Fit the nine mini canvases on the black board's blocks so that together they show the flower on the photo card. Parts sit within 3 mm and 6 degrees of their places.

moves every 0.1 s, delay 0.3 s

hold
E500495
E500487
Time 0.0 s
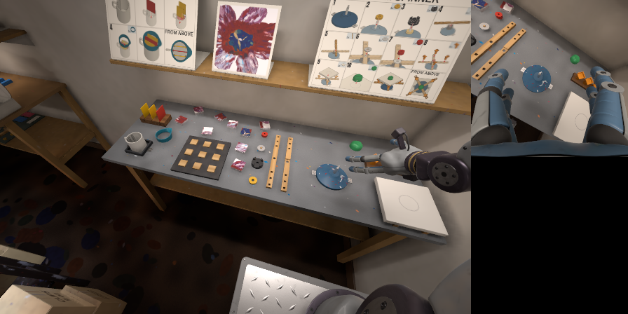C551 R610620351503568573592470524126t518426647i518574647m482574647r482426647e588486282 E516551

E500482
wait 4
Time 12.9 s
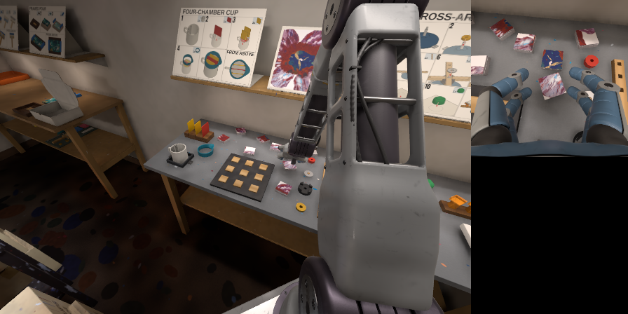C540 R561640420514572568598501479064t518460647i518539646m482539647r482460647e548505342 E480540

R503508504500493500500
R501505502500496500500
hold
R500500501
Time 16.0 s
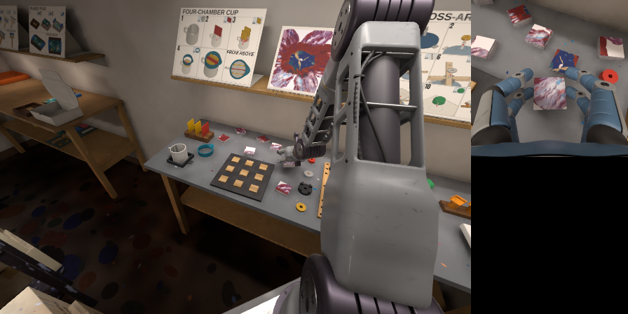C540 R558644423498573568600500503051t518467646i518533646m482535647r482465647e554511346 E480540

R437496482500509500500
R437499482500510500500
R437501482500510500500
R437501481500510500500m500498499
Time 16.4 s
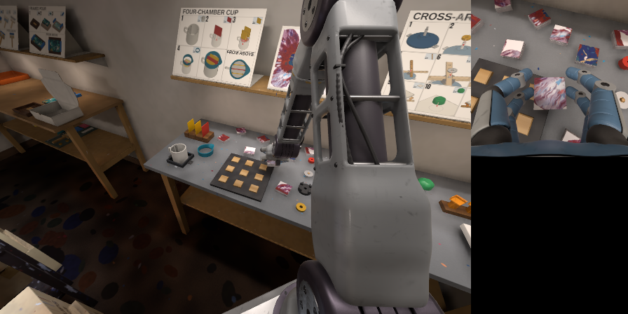C540 R536639416505573568600501492052t518466646i518534647m482535647r482465647e537504341 E480540

R437503481500510500500
R438505482500510500500
R444507484499510500500
R453509486499509500500m500498500
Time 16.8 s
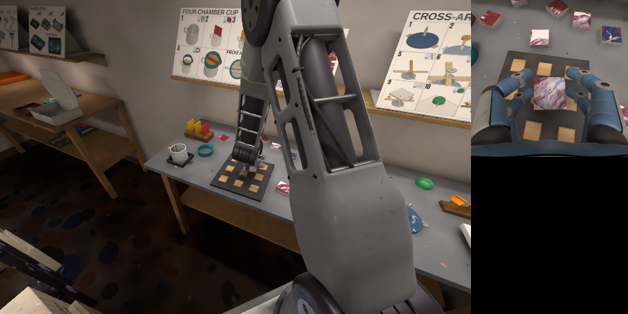C540 R510639408515573567597501478052t518466646i518534647m482535647r482465647e515503337 E480540

R465509490500506500500
R476507493500504500500r500502499
R488504497
R495502499m500497500
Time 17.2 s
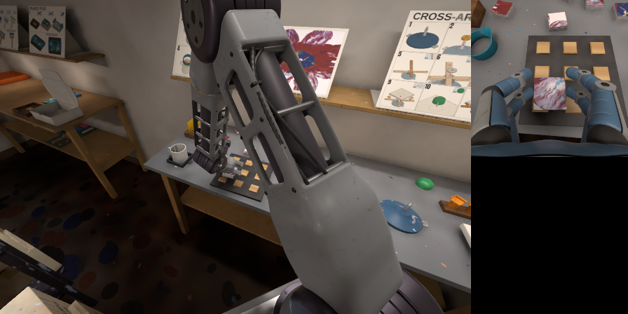C540 R489642401524573564594500465052t518466646i518534647m482535646r482465647e495507332 E480540

R499501500r500502500
hold
hold
Rr500503500
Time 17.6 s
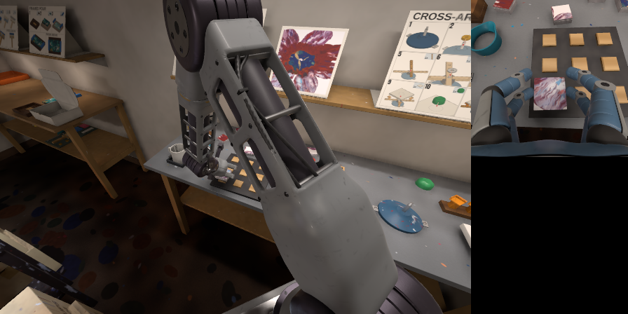C540 R484644400526573563593500463052t518466646i518534647m482535646r482465646e489509331 E480540

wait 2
R500505500499501500500
R500510499497501500500
R500511499
R500509500
R500508500
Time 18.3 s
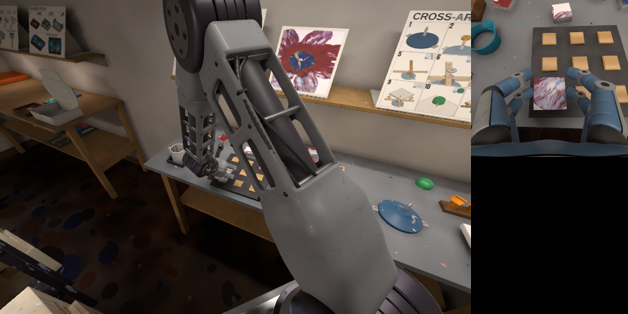C540 R484644400526573563593500462052t518466646i518534647m482535647r482465647e489510331 E480540

R500507500t500498501i500502500m500499500r500501500
R500505500t500494501i500506500m500504500r500497500
R500503500t500495500m500505500r500496500
R500501500m500505500r500495500
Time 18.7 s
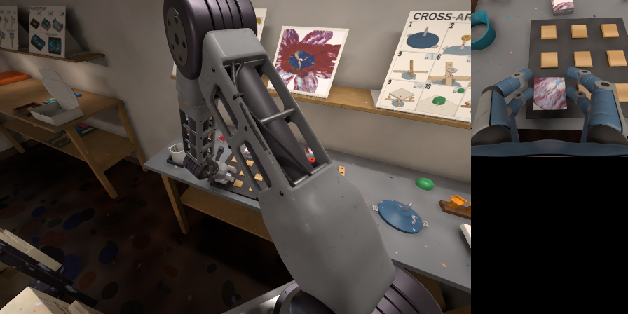C540 R484649399526575561592499462052t518466646i518534647m482535647r482465647e488512333 E480540

hold
Rr500498500
hold
R500499500
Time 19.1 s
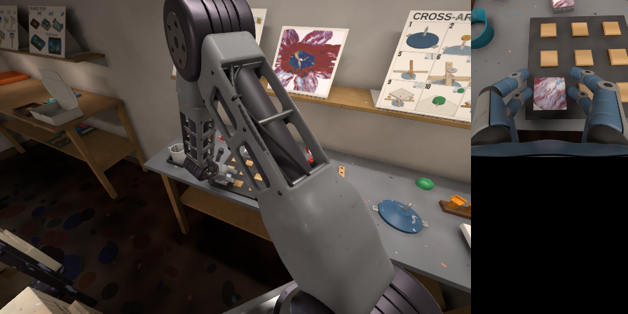C540 R484650399526575561592499462063t518460646i518539647m482539647r482461647e487514334 E480540

R500495500
R501490499
R507484498
R515481497500501500500
R527481495500502500500
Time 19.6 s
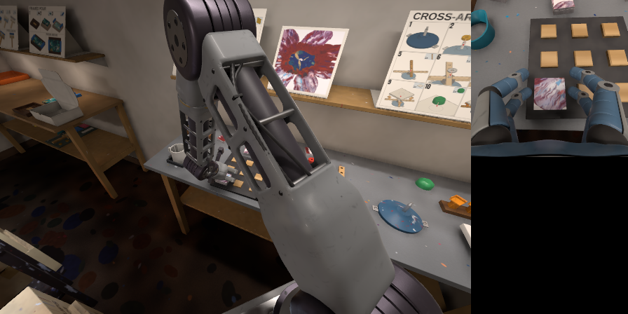C540 R484649399526575561592499462063t518460646i518540647m482540647r482460647e488513334 E480540

R539485492500503500500
R551489490500505500500
R559493489500506500500
R563497488500506500500
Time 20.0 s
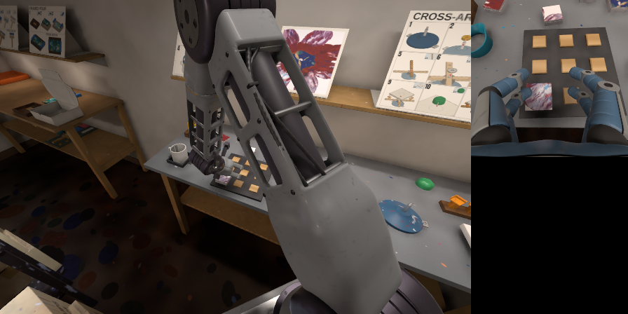C540 R492641398527575561592499460063t518460646i518540647m482540647r482460647e493506331 E480540

R563501487501506500500
R562504487501507500500
R561506488500507500500
R555508489500506499500
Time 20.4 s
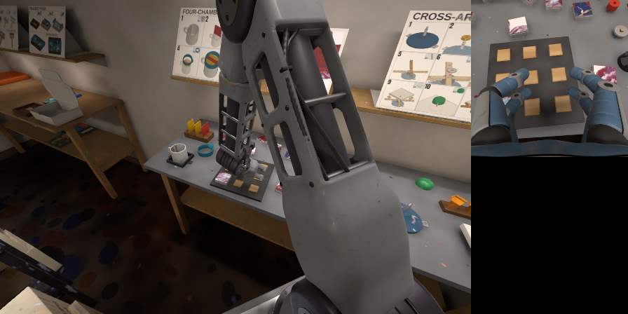C540 R517639393531575559589500454063t518460646i518540647m482540647r482460647e506501331 E480540

R547509491500505499500
R534509493500504500500
R523507496
R512505497
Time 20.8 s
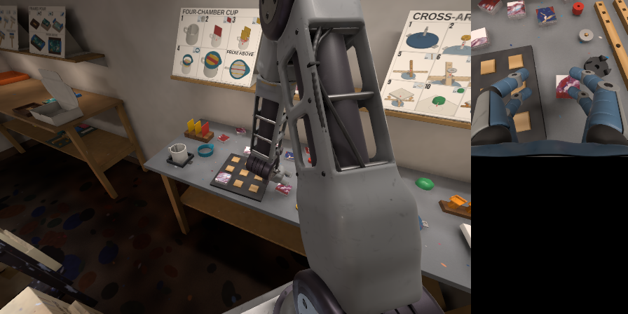C540 R541642389536574556584500446063t518460646i518540647m482540647r482460647e521501336 E480540

R506503499
hold
hold
hold
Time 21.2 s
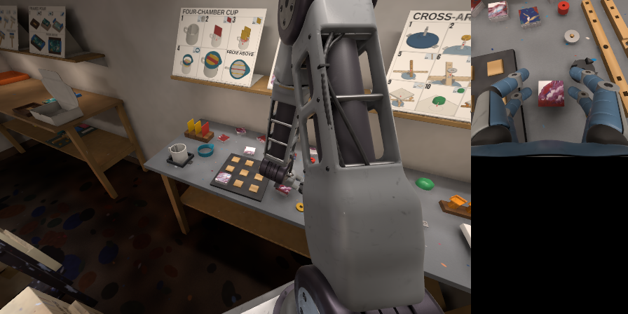C540 R550644387537574556583500444063t518460646i518540647m482540647r482460647e528503340 E480540

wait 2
R500504499500501500500
R500509499
R500514500
R500516500
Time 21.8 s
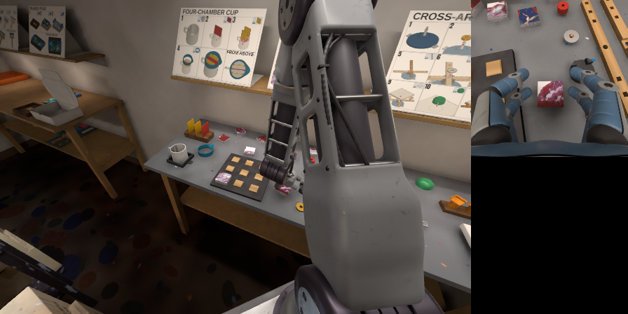C540 R550644387537574556583500444063t518460646i518540647m482540647r482460647e528503340 E480540

R500515500
R500511500t500502500i500498500m500498500r500502500
R500506500t500505500i500495500m500495500r500505500
R500503500
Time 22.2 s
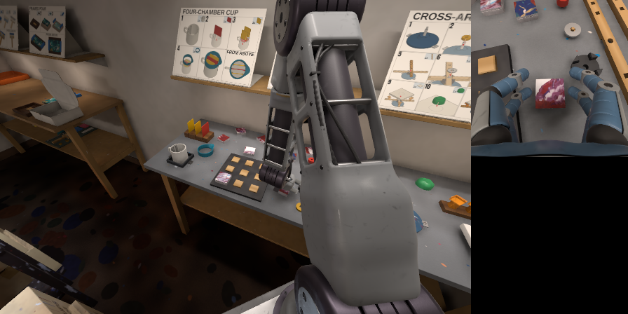C540 R550649387538574555582500443063t518460646i518540647m482540647r482460647e528508344 E480540

Rt500505500i500495500m500495500r500505500
Rt500504500i500494499m500494499r500506499
R500500500t500514497i500479495m500479495r500521495
Rt500522493i500468489m500467489r500533489
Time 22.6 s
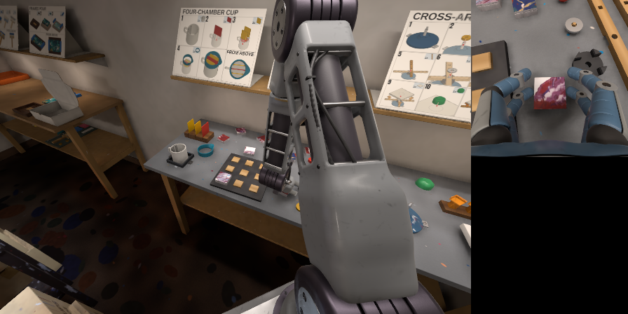C540 R550653387538574555582500443055t518465646i518536647m482536647r482464647e527511347 E480540

Rt500497500i500504501m500499500r500501500
R500498500t500489503
R500493500r500500501
R499486501m500498501
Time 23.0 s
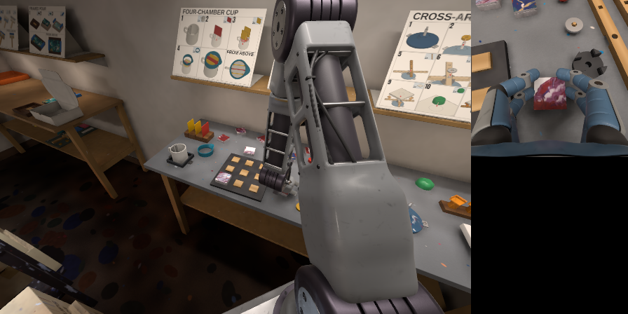C540 R550653387538574555582500443015t518482642i518513641m482533646r482467646e527511347 E480540

R495480505500499500500r500502500
R489476512501498500500t500498500i500503500m500499500r500502500
R480477521501496500500i500502500
R473481530501495500500
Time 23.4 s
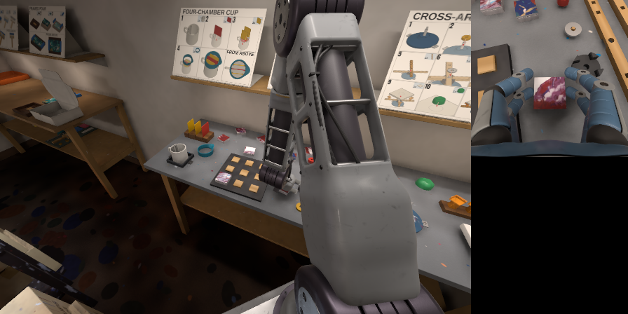C540 R550649387538574555582500443049t518467647i518532646m482535647r482465647e527508345 E480540

R465487539500494500500
R461494544500493500500m500498500
R458500546499492500500r500502499
R460504545499493500500
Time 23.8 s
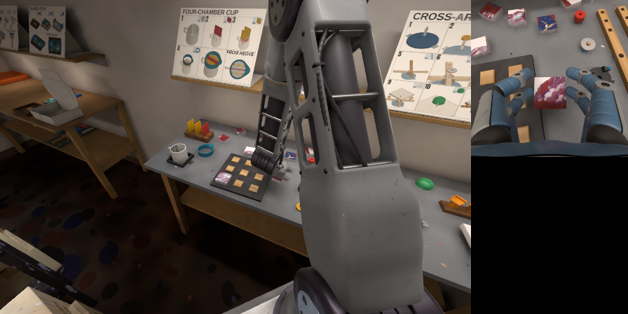C540 R542641395535574558585501447053t518466647i518534646m482535647r482465647e524501338 E480540

R464506540500494500500
R470508533500495501500
R478507524500496501500m500497499
R486506516500497500500
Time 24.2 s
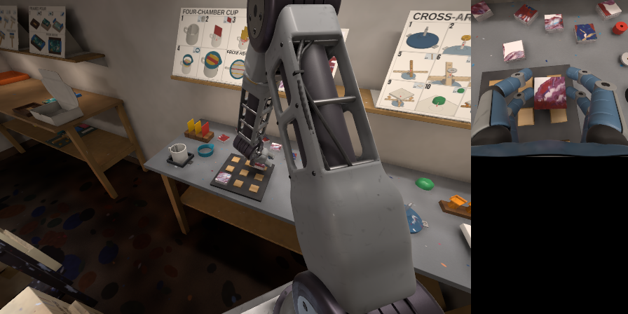C540 R524641416529574560590500456053t518465647i518534646m482535647r482465646e517505340 E480540

R493504508501498500500
R497502503r500502500
hold
hold
